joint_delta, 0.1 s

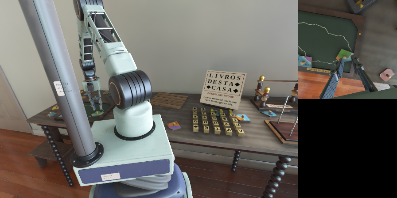R joints -31 38 0 101 0 41 27, 464 262 76, 0 0 -100, 7 -100 0, 30. Torso joints 338. Base. Camera -397 -31 488, 91 -6 -42, -9 -99 -7

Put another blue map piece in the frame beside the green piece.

R537459494560505481477500
